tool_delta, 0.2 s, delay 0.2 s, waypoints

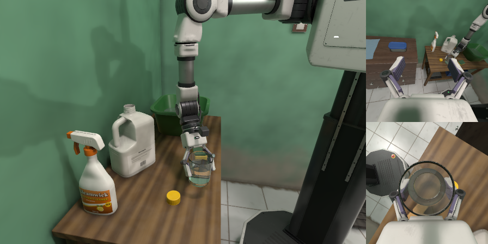R 68 411 540, 22 82 -53, -92 -1 -40, 78. L 303 -7 96, -89 27 37, 35 -14 93, 96. Camera 517, 1 40 92, 100 -2 0

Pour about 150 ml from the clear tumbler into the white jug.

R480508448503500498490 L500500500500500500500
